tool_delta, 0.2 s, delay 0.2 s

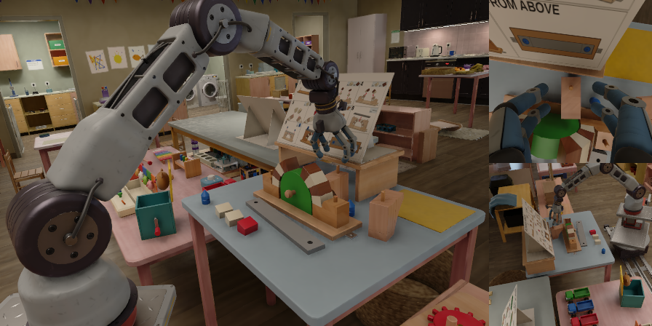R 255 302 943, 22 95 21, 67 0 -74, 67, tips 18 -41 146, 18 42 147, -18 41 147, -18 -42 147. Base. Camera 472, -3 31 95, 100 9 0

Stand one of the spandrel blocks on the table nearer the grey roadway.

R495501520499500503501t500500500i500500500m500500500r500500500 B500500500
